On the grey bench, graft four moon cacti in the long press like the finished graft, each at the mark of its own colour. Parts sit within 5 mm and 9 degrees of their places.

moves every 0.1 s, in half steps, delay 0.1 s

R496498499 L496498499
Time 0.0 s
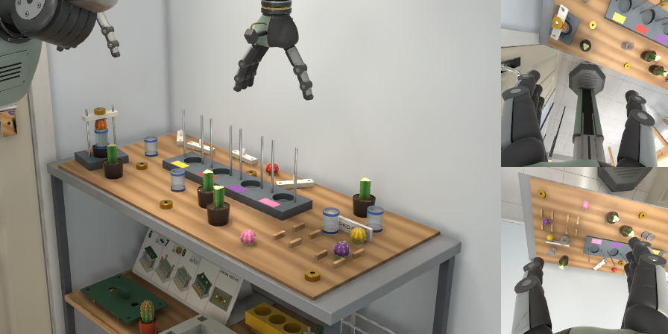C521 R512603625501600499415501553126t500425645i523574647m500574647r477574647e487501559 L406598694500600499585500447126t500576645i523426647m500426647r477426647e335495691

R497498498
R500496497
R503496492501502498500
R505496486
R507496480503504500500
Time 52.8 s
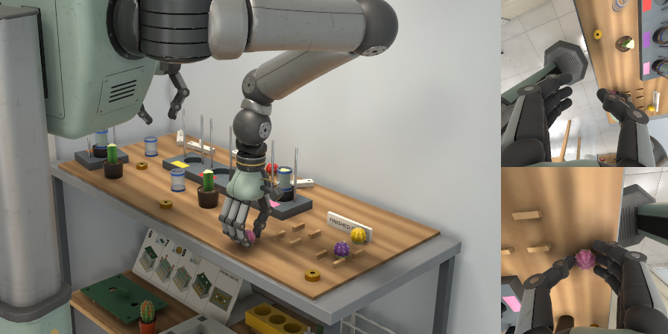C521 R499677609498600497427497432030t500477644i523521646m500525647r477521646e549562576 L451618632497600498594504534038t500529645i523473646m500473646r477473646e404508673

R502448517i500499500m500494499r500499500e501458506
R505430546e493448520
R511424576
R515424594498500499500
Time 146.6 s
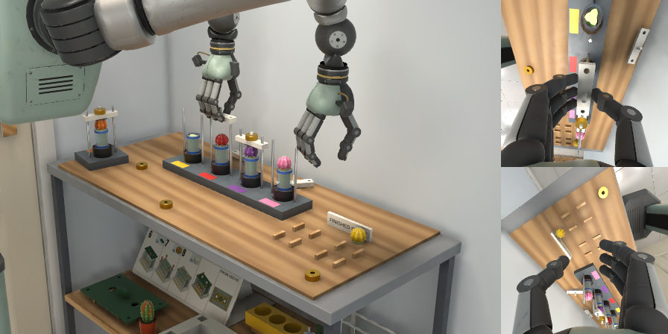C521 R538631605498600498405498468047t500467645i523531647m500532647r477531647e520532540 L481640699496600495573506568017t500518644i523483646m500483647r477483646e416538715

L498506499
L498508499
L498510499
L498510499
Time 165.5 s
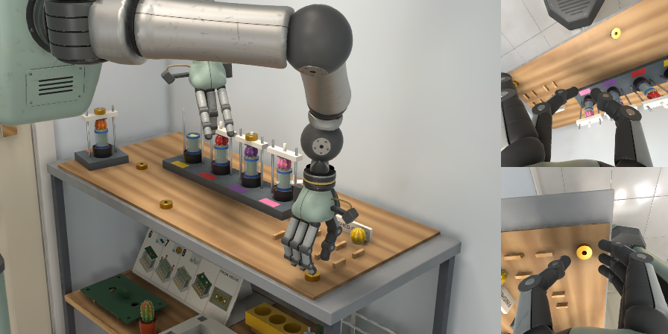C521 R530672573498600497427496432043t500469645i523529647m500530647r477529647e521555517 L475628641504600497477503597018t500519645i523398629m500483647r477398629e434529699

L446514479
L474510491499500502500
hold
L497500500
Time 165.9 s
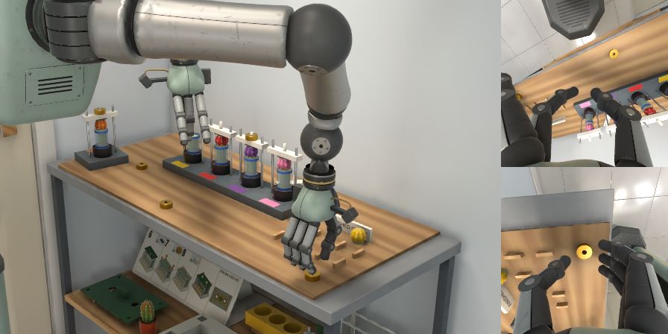C521 R530672574498600497427496432043t500469645i523529647m500530647r477529647e521555517 L465630637501600497477503597018t500519645i523398629m500483647r477398629e434529700

hold
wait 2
R496498502
R495498504
hold
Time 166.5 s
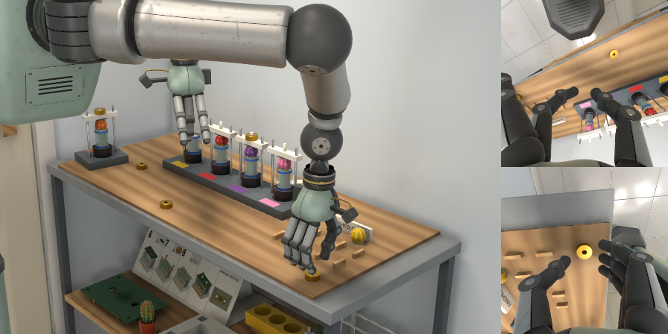C521 R530672574498600497427497432043t500469645i523529647m500530647r477529647e521555518 L465630637501600496477504597018t500519645i523398629m500483647r477398629e434529700

hold
R496512502
R494526501
R494532501
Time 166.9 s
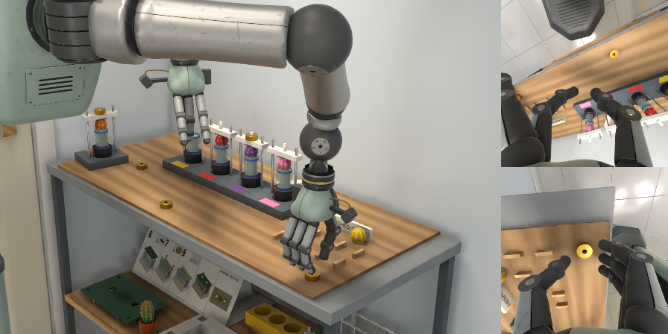C521 R529673574498600497427497432043t500469645i523529647m500530647r477529647e521556518 L465630637500600496477504597018t500519645i523398629m500483647r477398629e434529700

R497530500
R497518500
hold
hold
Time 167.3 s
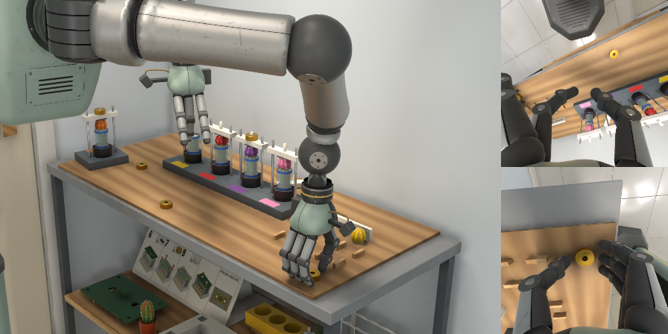C521 R529679574499600497427497432042t500470644i523529647m500530647r477529647e521559520 L465630637500600496477504597018t500519645i523398629m500483647r477398629e434529700

R501482496t500499501
R503470492
R504486495
R500512497
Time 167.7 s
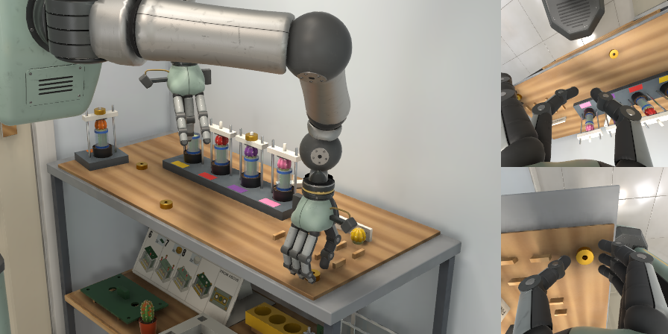C521 R530676574499600497427497432043t500469645i523529647m500530647r477529647e521558518 L465630637500600496477504597018t500519645i523398629m500483647r477398629e434530700

R498520499e499528504
R497516500e499524502
R498508499e498514499
hold
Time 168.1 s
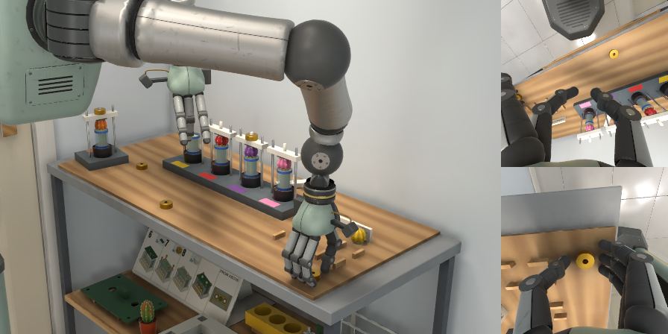C521 R530679573499600497427497432043t500469645i523529647m500530647r477529647e521561518 L465630637500600496477504597018t500519645i523398629m500483647r477398629e434529700

Rt500499500
hold
R496504499t500501500i500498500m500498500r500498500
R493504500497502500500t500505500i500495500m500495500r500495500
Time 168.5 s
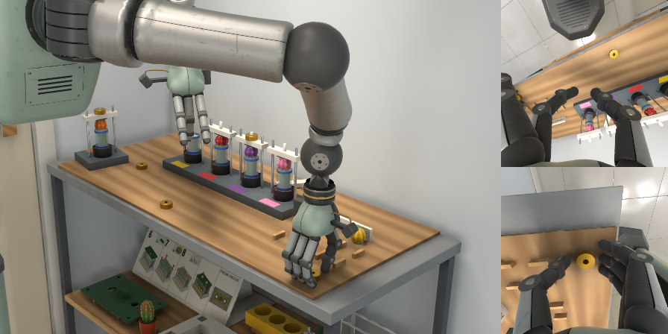C521 R530679573499600497427497432042t500470645i523529647m500530647r477529647e520562517 L465630637501600496477504597018t500519645i523398629m500483647r477398629e434529700

R489504502t500508500i500491500m500492500r500492500
Rt500511500i500489500m500489500r500489500
R490504500498500503500t500502500i500499500m500499500r500499500
Rt500506498i500500499m500499499r500500499
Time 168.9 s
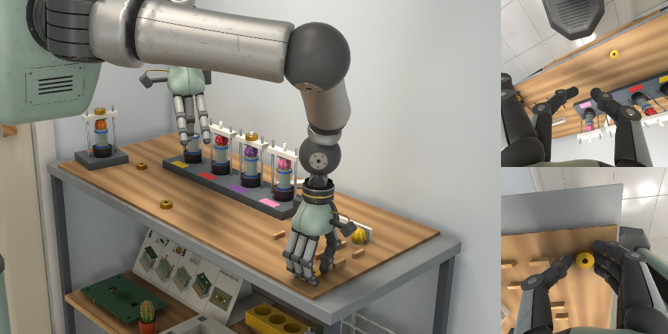C521 R530679574500600497426498433031t500473645i523520647m500522647r477520647e520562518 L465630637500600496477504597018t500519645i523398629m500483647r477398629e434529700

Rt500514496i500495498m500494498r500495498
Rt500517495i500492498m500492498r500492498
hold
Rt500511497m500492498
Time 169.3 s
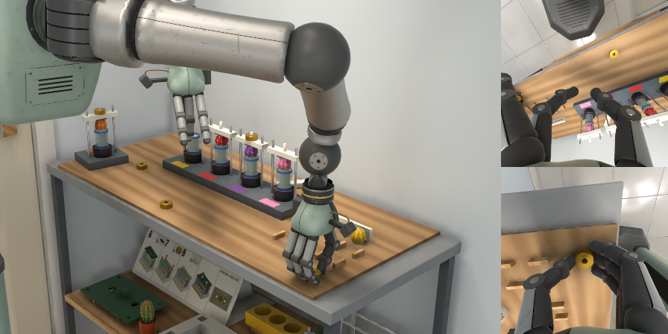C521 R530679574499600497426497433025t500479643i523516645m500521646r477516645e521562518 L465630637501600496477504597018t500519645i523398629m500483647r477398629e434529700

Rm500490497
Rt500510497i500498500r500498500
hold
Rt500511497
Rm500489497
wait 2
R492476504
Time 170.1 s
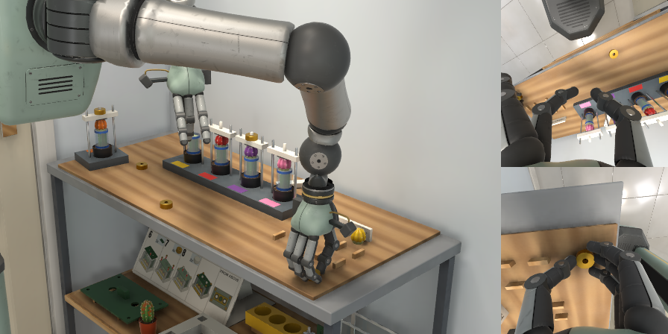C521 R530679574499600497426497432025t500479644i523512645m500522646r477513645e521562518 L465630637501600496477504597018t500519645i523398629m500483647r477398629e434529700

R490450520
R491432558i500499500m500486496r500499500
R487428590
R485432609
